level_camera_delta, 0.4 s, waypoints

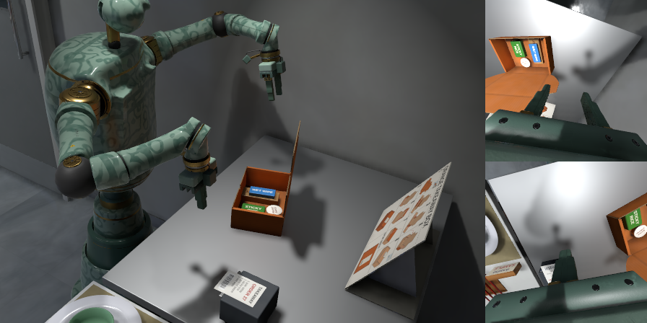R -65 765 973, 11 99 -2, 48 -3 88, 0. L 154 655 1473, 21 96 -17, 44 7 90, 60. Base. Camera 980, 3 54 84, 100 -6 0

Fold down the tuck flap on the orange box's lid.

R570460570491443487500 L540520480495534494500 B500500500
